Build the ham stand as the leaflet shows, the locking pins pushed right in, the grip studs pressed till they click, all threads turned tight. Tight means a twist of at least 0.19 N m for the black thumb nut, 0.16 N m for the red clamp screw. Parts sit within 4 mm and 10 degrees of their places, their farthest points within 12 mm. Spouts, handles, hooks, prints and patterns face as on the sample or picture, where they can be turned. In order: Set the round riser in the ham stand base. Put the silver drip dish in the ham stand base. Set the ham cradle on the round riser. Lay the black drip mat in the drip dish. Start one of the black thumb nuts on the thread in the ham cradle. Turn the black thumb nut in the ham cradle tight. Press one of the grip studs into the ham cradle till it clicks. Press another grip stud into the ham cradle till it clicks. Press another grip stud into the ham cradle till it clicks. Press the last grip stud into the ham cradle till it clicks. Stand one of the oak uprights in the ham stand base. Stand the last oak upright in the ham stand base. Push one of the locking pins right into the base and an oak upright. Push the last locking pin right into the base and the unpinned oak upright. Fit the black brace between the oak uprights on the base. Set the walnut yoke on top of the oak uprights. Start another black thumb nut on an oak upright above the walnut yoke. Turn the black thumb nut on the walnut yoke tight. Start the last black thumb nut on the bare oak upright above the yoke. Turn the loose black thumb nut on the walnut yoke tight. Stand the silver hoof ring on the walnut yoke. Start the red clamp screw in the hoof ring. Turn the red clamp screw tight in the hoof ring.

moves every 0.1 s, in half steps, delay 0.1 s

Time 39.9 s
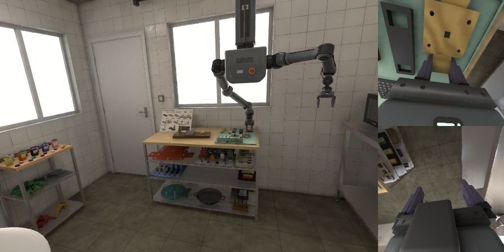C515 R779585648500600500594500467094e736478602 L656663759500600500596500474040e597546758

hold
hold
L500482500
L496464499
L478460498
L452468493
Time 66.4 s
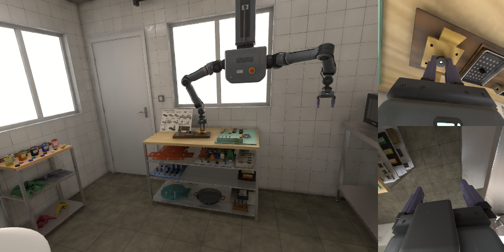C515 R779585648500600500594500467094e736478602 L526649759500600505400499508025e492513742

L502500501498608499500
L502500501498610499500
L502500499500610500500
L502500499500610500500
L502500499500610500500
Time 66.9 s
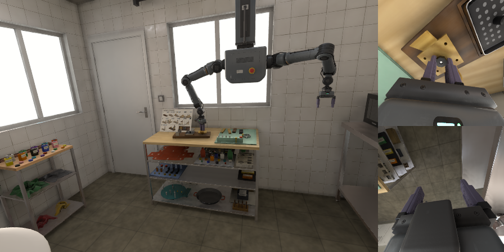C515 R779585648500600500594500467094e736478602 L527650759504600503455499589025e492512743

L501500498500608500500
L501500498500608500500e507498514
L501500498500610500500
L501500498498610501500
L501500498499610502500
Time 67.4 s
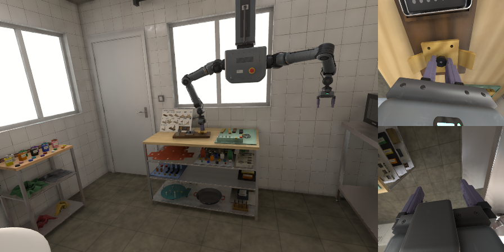C515 R779585648500600500594500467094e736478602 L527650758504600498554499584025e494512745

L499500498500610500500
L499500498498610499500
L499500498498610499500
L498500499500610500500
L498500499499610502500
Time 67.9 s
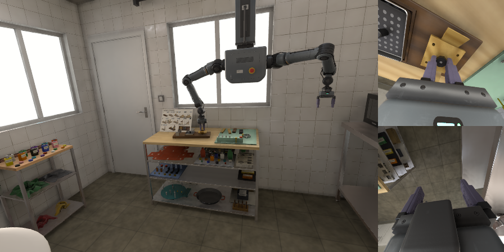C515 R779585648500600500594500467094e736478602 L526650758500600496600500497025e495512747

L498500499498608501500e508498515
L498500499498608501500
L498500501500610500500
L498500501500610500500
L498500501498606501500
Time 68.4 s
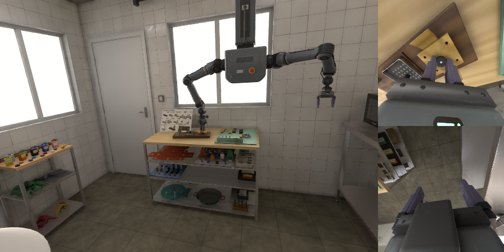C515 R779585648500600500594500467094e736478602 L526650758496600498548500412025e496512750

L498500501498592499500
L499500502500570500500
L498500499499540502500
hold
hold
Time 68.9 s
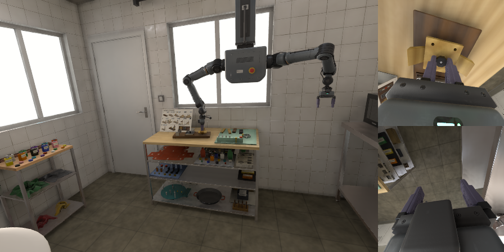C515 R779585648500600500594500467094e736478602 L526650759495600501486500401025e497512751

hold
L498500499500500500510
L498500499500500500507
hold
hold
hold
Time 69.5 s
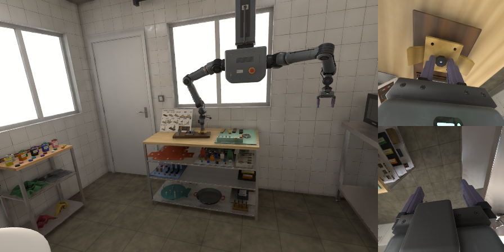C515 R779585648500600500594500467094e736478602 L526650759495600501486500401032e497511751

hold
L502500501500486500500
L502500501500458500500
L502502501501430498500
L501502498501408496500
L501502498503394497500e499500498
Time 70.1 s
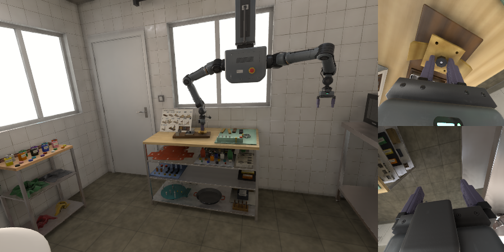C515 R779585648500600500594500467094e736478602 L526650759495600499516500401032e496512750

L500502500502390499500
L503502503502390499500
L500502500502390499500
L500500500502390499500
L502500501504390499500
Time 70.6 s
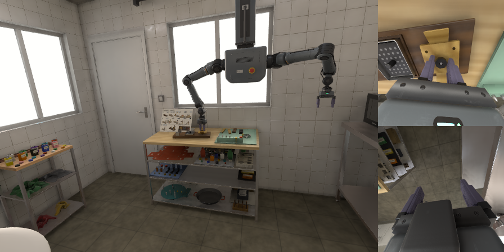C515 R779585648500600500594500467094e736478602 L526650759499600499593501462032e496512748

L502502501504390501500
L500502500502390501500
L500500500500390500500
L500500500500390500500
L500500500502390501500e498498499
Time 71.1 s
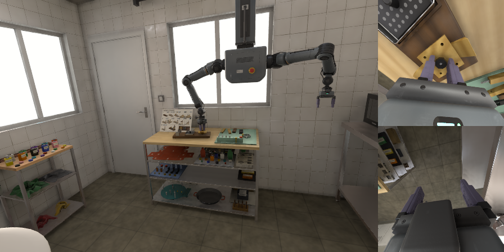C515 R779585648500600500594500467094e736478602 L526651759500600500579500561032e494513746

L500500500502390501500
L499500502500392500500
L501500498500390500500
L502500501500390500500
L500500500500390500500
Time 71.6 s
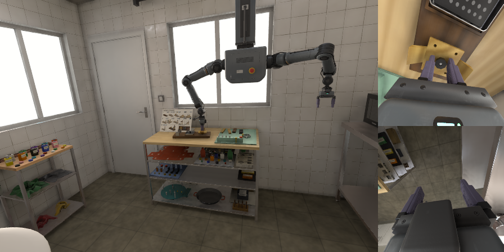C515 R779585648500600500594500467094e736478602 L526651759499600500488500599032e494514745

L500500500502390501500
L501500498502390501500
L500500500501390498500
L500500500501390498500
L500500500500390500500
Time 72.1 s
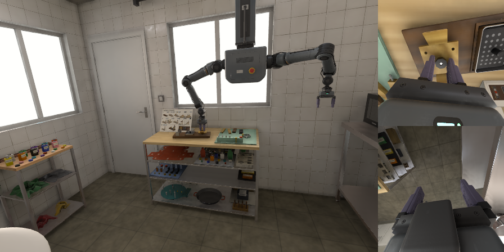C515 R779585648500600500594500467094e736478602 L527651759500600500408500539032e493515742

L502500501500390500500e500500500
L500500500500400500500
L500500500500418500500
L500500500500446500486
L500500500500476500500
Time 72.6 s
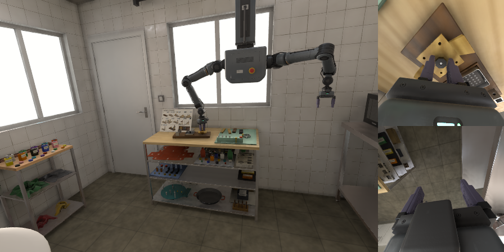C515 R779585648500600500594500467094e736478602 L526651759500600500414500449032e493515741

hold
L500500500500500500500
L500500500
hold
L500500500500514500500
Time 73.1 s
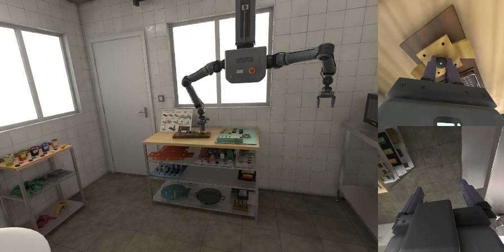C515 R779585648500600500594500467094e736478602 L526651759500600500420500439025e493515741

L500500500500540500500
L500500500500570500490
L500500500500592500500
L500500500500604500500
L500500500500608500500
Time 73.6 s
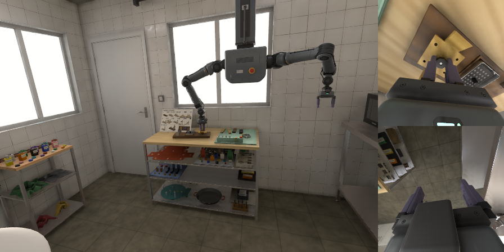C515 R779585648500600500594500467094e736478602 L526651759500600500401500483025e493515741

L500500500500610500500
L500500500500610500500
L500500500500608500500
L500500500499608502500e505496514
L500500500499608502500
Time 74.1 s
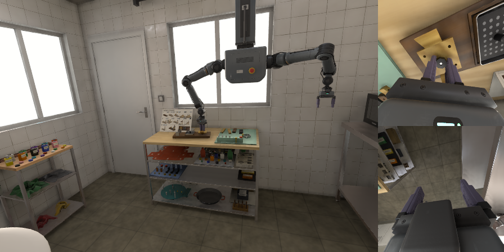C515 R779585648500600500594500467094e736478602 L527651759500600501435500576025e493514743

L500500500498610499500
L500500500498610499500
L498500499499608502500
L498500499499608502500
L500500500498608501500
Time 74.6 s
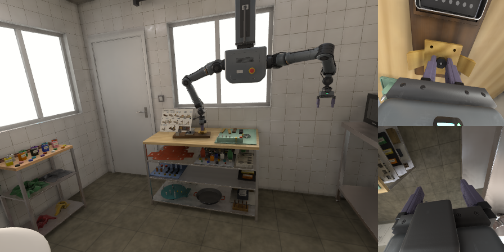C515 R779585648500600500594500467094e736478602 L527651759500600501531499595025e494513745

L500500500499610502500
L499500502499610502500
L499500502498608501500
L499500502499608502500e507496514
L499500502500608500500
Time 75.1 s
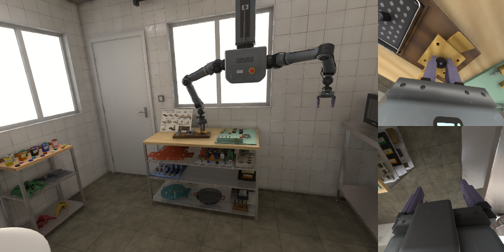C515 R779585648500600500594500467094e736478602 L526651759500600500597500522025e495513746

L499500502500610500500
L499500502499610502500
L499500502499608502500
L499500502500608500500
L500500500500610500500
